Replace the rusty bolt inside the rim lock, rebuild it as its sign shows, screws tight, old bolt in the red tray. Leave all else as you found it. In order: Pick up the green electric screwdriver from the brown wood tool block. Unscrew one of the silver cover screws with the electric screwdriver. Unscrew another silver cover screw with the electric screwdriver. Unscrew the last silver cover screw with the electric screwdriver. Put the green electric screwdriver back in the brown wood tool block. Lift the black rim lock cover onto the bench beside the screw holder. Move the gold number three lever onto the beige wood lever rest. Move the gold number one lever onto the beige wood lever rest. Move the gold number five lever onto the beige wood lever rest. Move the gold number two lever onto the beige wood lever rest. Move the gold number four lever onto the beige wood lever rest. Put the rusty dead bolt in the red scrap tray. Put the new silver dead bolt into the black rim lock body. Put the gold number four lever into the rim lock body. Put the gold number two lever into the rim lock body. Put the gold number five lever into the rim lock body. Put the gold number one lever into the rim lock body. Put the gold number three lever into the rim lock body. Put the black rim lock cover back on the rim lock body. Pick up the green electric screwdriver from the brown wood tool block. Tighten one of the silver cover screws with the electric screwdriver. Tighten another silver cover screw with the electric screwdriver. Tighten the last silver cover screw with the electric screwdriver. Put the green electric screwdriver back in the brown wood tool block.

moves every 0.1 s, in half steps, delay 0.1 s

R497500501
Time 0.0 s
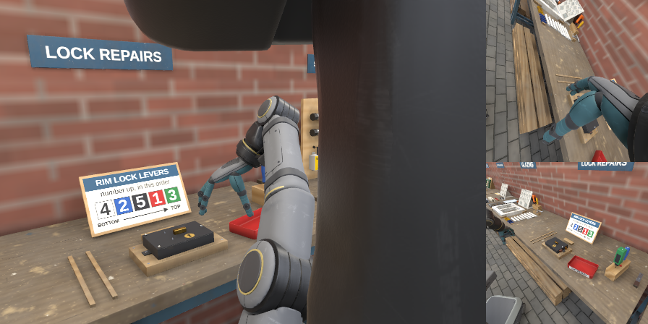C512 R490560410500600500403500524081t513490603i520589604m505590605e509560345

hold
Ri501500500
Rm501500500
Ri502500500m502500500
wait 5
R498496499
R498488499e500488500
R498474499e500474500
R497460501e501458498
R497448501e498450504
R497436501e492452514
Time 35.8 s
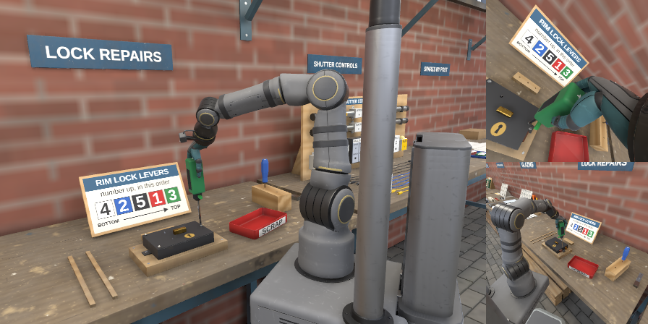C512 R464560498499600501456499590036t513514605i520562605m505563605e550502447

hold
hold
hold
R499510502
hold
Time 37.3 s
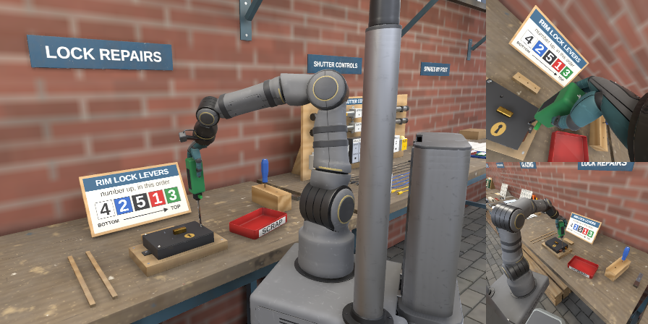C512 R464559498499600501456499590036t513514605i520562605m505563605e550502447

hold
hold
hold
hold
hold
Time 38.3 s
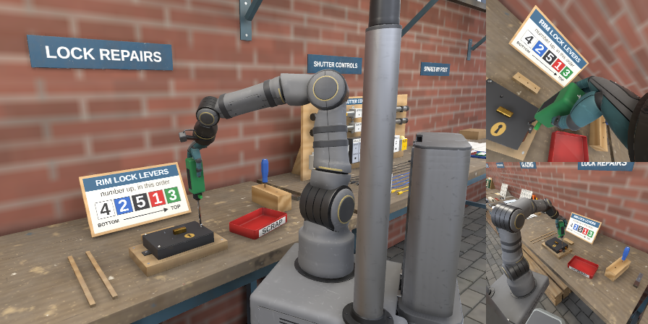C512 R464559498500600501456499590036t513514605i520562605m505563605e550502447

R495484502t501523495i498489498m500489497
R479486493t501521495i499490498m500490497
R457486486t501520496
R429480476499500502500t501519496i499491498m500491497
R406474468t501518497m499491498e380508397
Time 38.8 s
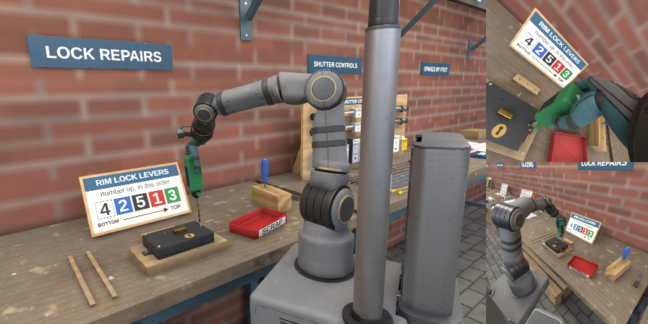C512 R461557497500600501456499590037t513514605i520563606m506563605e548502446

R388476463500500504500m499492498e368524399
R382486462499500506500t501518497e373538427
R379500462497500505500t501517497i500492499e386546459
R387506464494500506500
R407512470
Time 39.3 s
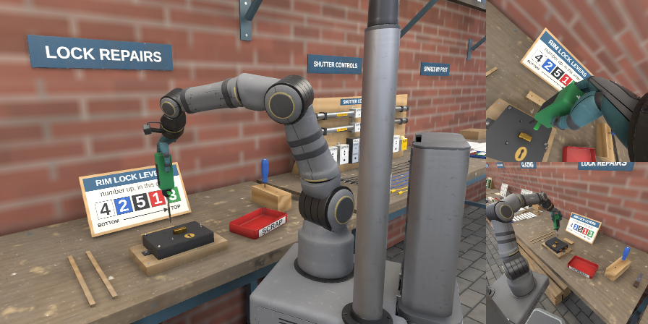C512 R440553490498600500456499590037t513513605i519562605m505563605e523506428

R432516479i499492498
R461514488
hold
hold
hold
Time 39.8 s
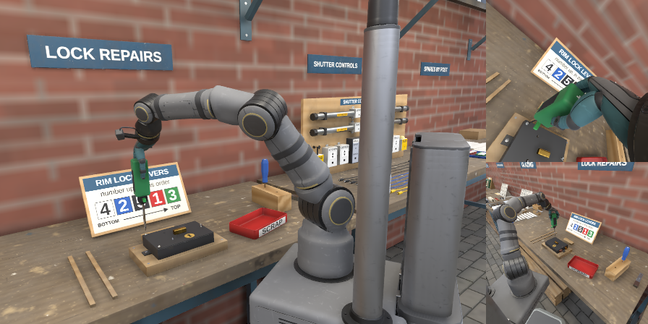C512 R426556485496600498456500590037t513513605i520563605m505563605e511513427

R502496501499500502500
hold
R502500501
R501508498
R499514497
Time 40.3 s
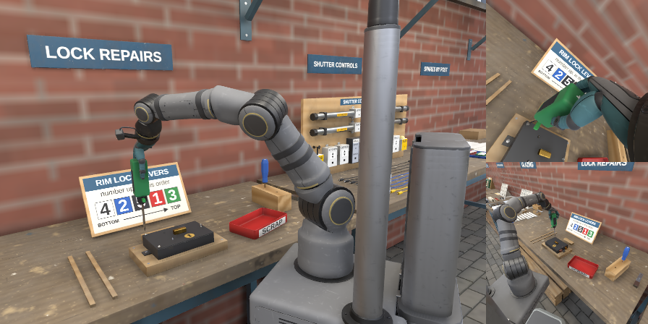C512 R425556485495600498456500590037t513513605i520563605m505563605e511513427

R498518499
R500512500
R501506503
hold
hold
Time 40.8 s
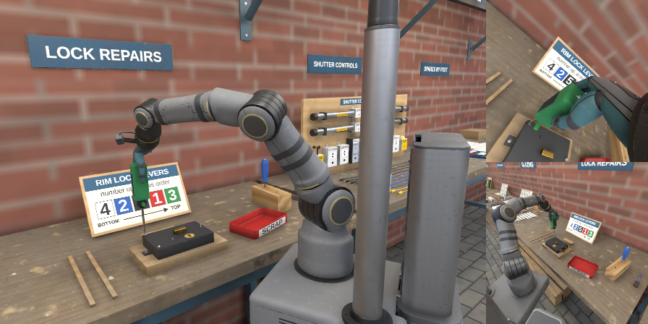C512 R425559484495600498456500590037t513513605i520563605m505563605e511513426

hold
R502490501
R502480501
hold
hold
hold
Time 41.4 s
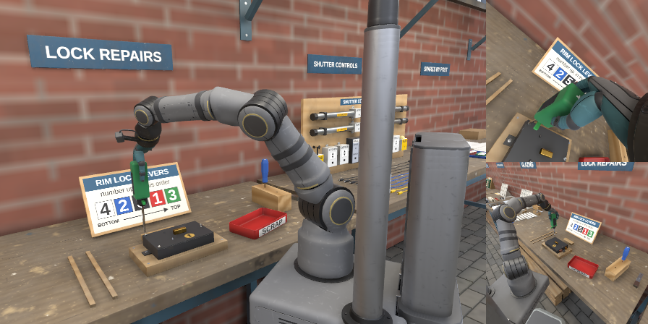C512 R425557484495600498456500590037t513513605i520563605m505563605e511513427

R501496503
hold
hold
R502502501
R504508502
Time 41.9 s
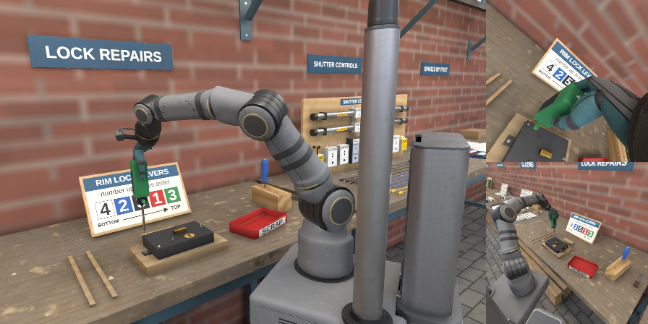C512 R425557484495600498456500590037t513513605i520563605m505563605e511513427

R504512502
R503512504
R501508503
hold
hold
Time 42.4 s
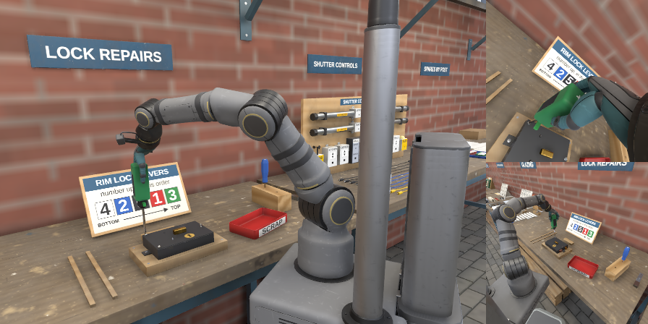C512 R426559485495600498456500590037t513513605i520563605m505563605e511513426

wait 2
Rt501520495i499491498m500490497
R502502501t502531491i499486497m500485495
R500508500t502534489i499484496m499484494
R500512500i499483496m499483494
R500514500
R499512502t503534489
hold
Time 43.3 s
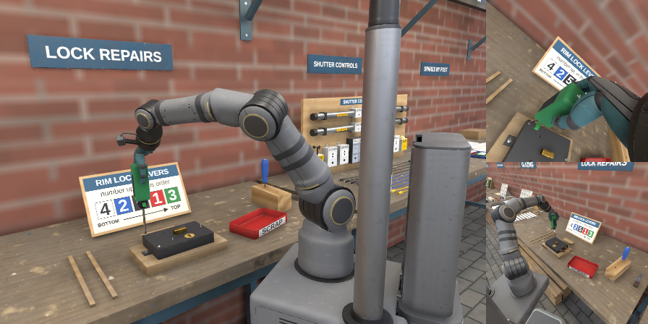C512 R426560484495600498456500590036t513514605i520562605m505563605e511513426

R499510502
hold
hold
hold
hold
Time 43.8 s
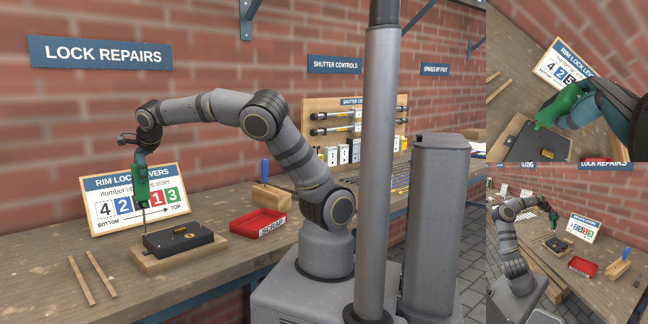C512 R426560484495600498456500590036t513514605i520562605m506563605e511513426

hold
hold
hold
R499510502
hold
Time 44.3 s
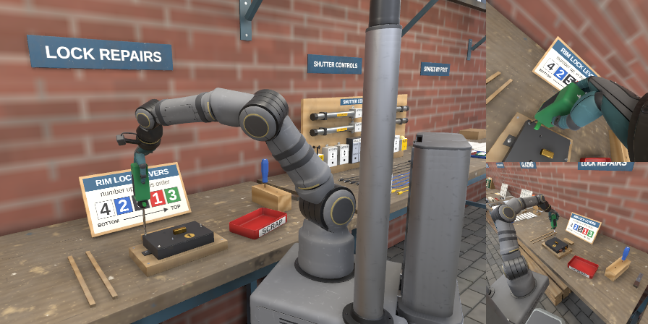C512 R426559484495600498456499590036t513514605i520562605m506563605e511513426

hold
hold
hold
hold
hold
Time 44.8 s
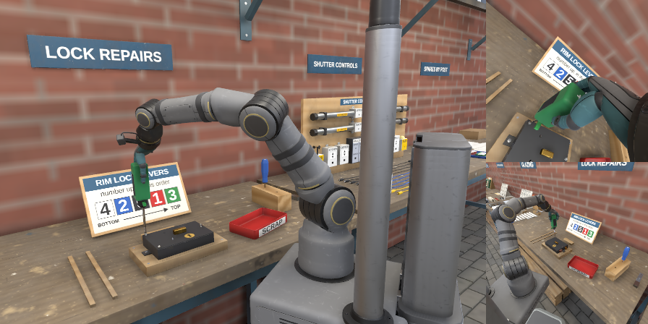C512 R426559484495600498456500590036t513514605i520562605m506563605e511513426

hold
hold
R499510502
hold
hold
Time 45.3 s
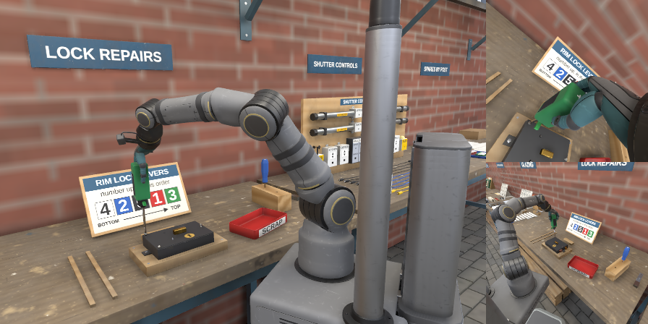C512 R426559484495600498456499590036t513514605i520562605m506563605e511513426

hold
hold
hold
hold
hold
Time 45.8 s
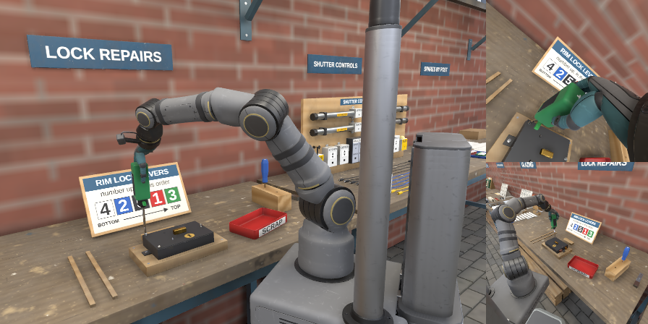C512 R426559484495600498456500590036t513514605i520562605m506563605e511513426

hold
hold
hold
hold
Rt504534489i498483496
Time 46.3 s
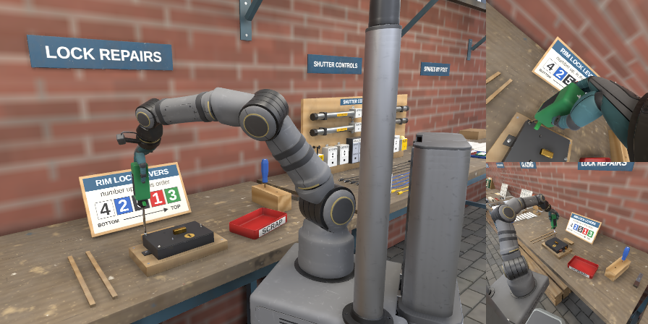C512 R426559484495600498456500590036t513514605i520562605m506563605e511513426

hold
hold
R499498502t503531490i498484496m499485495
R499488502t502528492i498486497m499487496
R499486502t502525494i499488498m500488497
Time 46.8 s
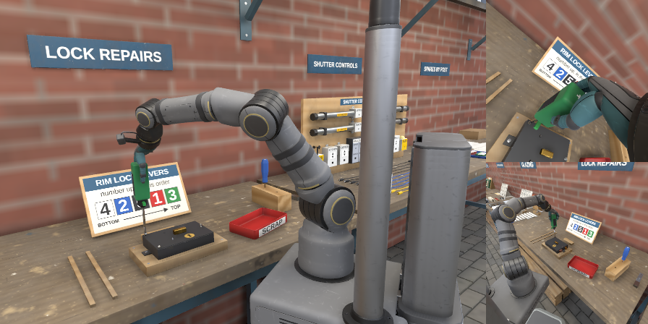C512 R426559484495600498456500590036t514514605i520562605m505563605e511513426

R503486499t501523495m500489497
R512486486t501521495i499489498m500490497
R523484469t501520496
R539480448t500519496i499490498
R552474433m500491497
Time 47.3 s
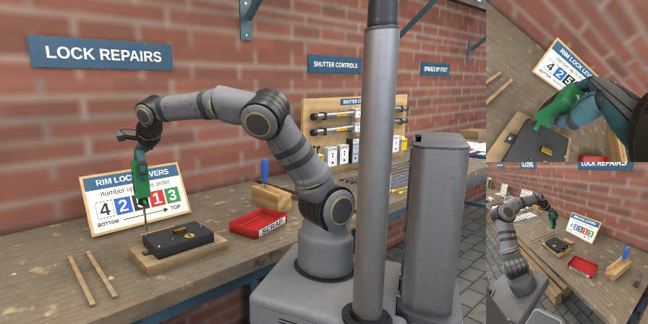C512 R427557482495600498456500590037t514514605i519563606m506563605e513512425

R560480423498500499500t500518496i499491498m500491498e584460491
R560490423496500498500
R550508436
R538518455496498498500t501518497
R522516476
